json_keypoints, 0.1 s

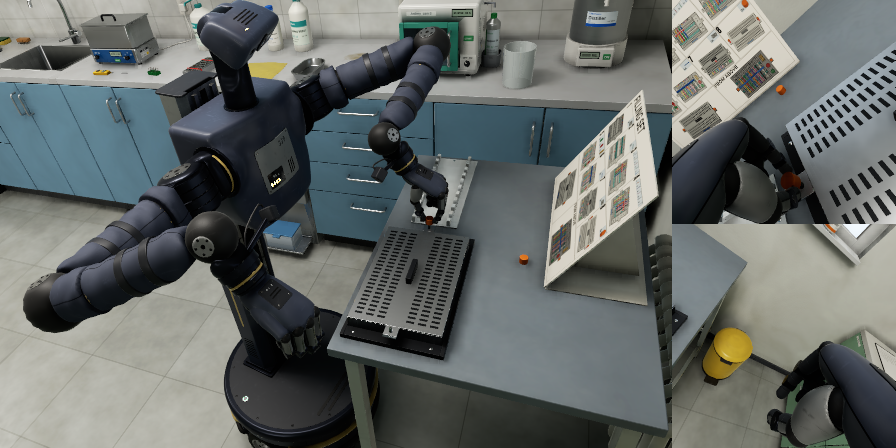R 459 -401 1083, 0 0 -100, 100 0 0, 5, tips 15 33 124, 16 61 125, 6 44 74, -10 40 66, -21 39 59. L 447 118 949, 0 1 -100, -99 -17 0, 6, tips 15 -31 124, 16 -59 126, 7 -45 64, -10 -42 58, -21 -41 52. Base. Camera 834 -765 1707, -48 63 -61, 85 52 -13
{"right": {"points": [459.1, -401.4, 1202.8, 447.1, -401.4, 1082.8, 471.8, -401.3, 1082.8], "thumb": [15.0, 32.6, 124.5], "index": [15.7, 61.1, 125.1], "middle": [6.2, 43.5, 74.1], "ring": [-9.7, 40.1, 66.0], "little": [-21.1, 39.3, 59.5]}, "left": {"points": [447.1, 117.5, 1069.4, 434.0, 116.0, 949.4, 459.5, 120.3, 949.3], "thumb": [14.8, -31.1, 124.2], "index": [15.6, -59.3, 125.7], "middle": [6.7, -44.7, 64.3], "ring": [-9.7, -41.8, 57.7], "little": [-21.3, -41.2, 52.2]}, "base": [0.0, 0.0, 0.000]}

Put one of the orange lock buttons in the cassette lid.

{"right": {"points": [459.1, -401.2, 1202.8, 447.0, -401.2, 1082.8, 471.9, -401.1, 1082.9], "thumb": [15.1, 32.4, 124.5], "index": [15.6, 61.1, 125.0], "middle": [6.1, 44.1, 73.2], "ring": [-9.7, 40.7, 65.2], "little": [-20.9, 39.3, 59.5]}, "left": {"points": [444.5, 126.9, 1068.2, 434.3, 125.8, 948.3, 454.0, 129.2, 948.2], "thumb": [15.2, -38.9, 122.6], "index": [16.7, -52.1, 123.6], "middle": [6.6, -44.7, 64.3], "ring": [-9.9, -41.1, 58.1], "little": [-21.2, -40.4, 52.3]}, "base": [-0.1, 0.0, 0.000]}
